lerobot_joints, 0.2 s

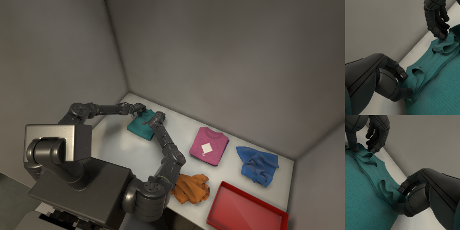R joints 48 6 -60 59 8 -47 49, 665 -1 36, 21 4 -98, 96 16 21, 23, tips 12 20 104, 18 56 105, 4 56 105, -11 56 102, -24 58 92. L joints 79 22 -123 56 40 -9 70, 695 131 36, 21 -9 -97, -90 37 -23, 22, tips 12 -21 105, 17 -56 106, 3 -55 105, -11 -56 103, -23 -57 92. Torso joints 767. Base. Camera -50 -332 1069, 59 19 -78, 29 -96 -1
{"right_j1.pos": 47.9, "right_j2.pos": 6.2, "right_j3.pos": -59.5, "right_j4.pos": 59.2, "right_j5.pos": 7.6, "right_j6.pos": -47.3, "right_j7.pos": 48.9, "right_grip.pos": 29, "right_thumb_x.pos": 12.4, "right_thumb_y.pos": 20.2, "right_thumb_z.pos": 104.4, "right_index_x.pos": 17.6, "right_index_y.pos": 56.1, "right_index_z.pos": 105.3, "right_middle_x.pos": 3.6, "right_middle_y.pos": 56.0, "right_middle_z.pos": 104.9, "right_ring_x.pos": -10.5, "right_ring_y.pos": 55.6, "right_ring_z.pos": 102.1, "right_little_x.pos": -23.6, "right_little_y.pos": 57.9, "right_little_z.pos": 91.6, "left_j1.pos": 78.8, "left_j2.pos": 21.5, "left_j3.pos": -122.8, "left_j4.pos": 55.6, "left_j5.pos": 39.8, "left_j6.pos": -9.0, "left_j7.pos": 69.7, "left_grip.pos": 28, "left_thumb_x.pos": 12.1, "left_thumb_y.pos": -20.7, "left_thumb_z.pos": 104.6, "left_index_x.pos": 17.5, "left_index_y.pos": -55.7, "left_index_z.pos": 105.5, "left_middle_x.pos": 3.3, "left_middle_y.pos": -55.5, "left_middle_z.pos": 105.2, "left_ring_x.pos": -10.9, "left_ring_y.pos": -55.7, "left_ring_z.pos": 102.5, "left_little_x.pos": -23.2, "left_little_y.pos": -56.6, "left_little_z.pos": 92.1, "t1.pos": 767.1, "forward.pos": 0.0, "left.pos": 0.0, "turn_left.pos": 0.0}

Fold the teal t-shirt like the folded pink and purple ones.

{"right_j1.pos": 48.6, "right_j2.pos": 4.8, "right_j3.pos": -59.2, "right_j4.pos": 56.8, "right_j5.pos": 6.0, "right_j6.pos": -47.2, "right_j7.pos": 50.2, "right_grip.pos": 41, "right_thumb_x.pos": 12.4, "right_thumb_y.pos": 13.2, "right_thumb_z.pos": 104.4, "right_index_x.pos": 17.6, "right_index_y.pos": 60.2, "right_index_z.pos": 105.3, "right_middle_x.pos": 3.6, "right_middle_y.pos": 60.0, "right_middle_z.pos": 104.9, "right_ring_x.pos": -10.5, "right_ring_y.pos": 60.6, "right_ring_z.pos": 102.1, "right_little_x.pos": -23.6, "right_little_y.pos": 61.9, "right_little_z.pos": 91.6, "left_j1.pos": 78.0, "left_j2.pos": 20.6, "left_j3.pos": -122.0, "left_j4.pos": 53.2, "left_j5.pos": 39.5, "left_j6.pos": -7.7, "left_j7.pos": 69.6, "left_grip.pos": 39, "left_thumb_x.pos": 12.1, "left_thumb_y.pos": -13.7, "left_thumb_z.pos": 104.6, "left_index_x.pos": 17.5, "left_index_y.pos": -59.7, "left_index_z.pos": 105.5, "left_middle_x.pos": 3.3, "left_middle_y.pos": -59.5, "left_middle_z.pos": 105.2, "left_ring_x.pos": -10.9, "left_ring_y.pos": -59.7, "left_ring_z.pos": 102.5, "left_little_x.pos": -23.2, "left_little_y.pos": -61.6, "left_little_z.pos": 92.1, "t1.pos": 767.1, "forward.pos": 0.0, "left.pos": 0.0, "turn_left.pos": 0.0}
